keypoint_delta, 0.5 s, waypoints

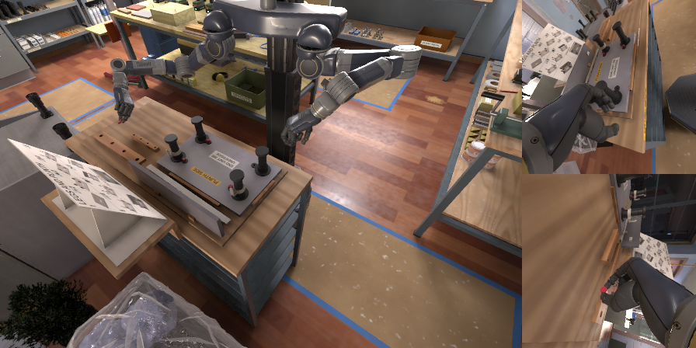R -676 682 975, -43 74 -51, 75 -1 -66, 2, tips 15 34 124, 16 58 125, 7 45 63, -10 43 56, -22 42 51. L 103 584 671, 0 100 0, 100 0 -3, 30, tips 15 -24 124, 24 -69 126, 6 -69 125, -10 -40 66, -21 -39 59. Base. Camera 1605, -3 75 67, 100 4 0

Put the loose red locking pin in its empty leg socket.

R546453439548547572529545569t501507498i501492498m500500500r500500500l500500500 L500500500504500500495500500t500501500i500500500m500500500r500500500l500500500
